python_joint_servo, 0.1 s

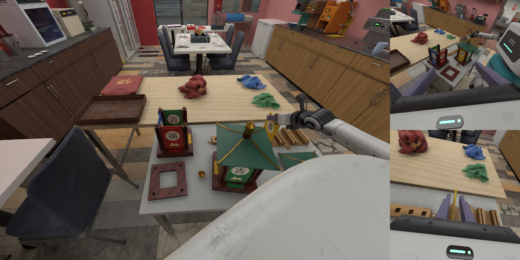R joints 128 126 -134 105 -137 37 28, 390 -678 150, 69 -38 -62, -48 -88 2, 28. L joints 45 65 -13 99 -47 90 -31, 415 236 436, 5 -90 -44, -94 -20 29, 128. Torso joints 397. Base. Head -32 45. Camera 139 -43 608, 60 -37 -71, -53 -85 0
right.servo_j([2.242, 2.204, -2.340, 1.829, -2.392, 0.641, 0.497])
right.gripper.move(0.028)
left.servo_j([0.777, 1.136, -0.223, 1.727, -0.829, 1.572, -0.542])
left.gripper.move(0.128)
torso.move(0.397)
base.move(0.000, 0.000, 0.000)
head.move(-0.557, 0.787)

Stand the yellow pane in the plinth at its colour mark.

right.servo_j([2.250, 2.197, -2.352, 1.818, -2.394, 0.636, 0.502])
head.move(-0.554, 0.787)
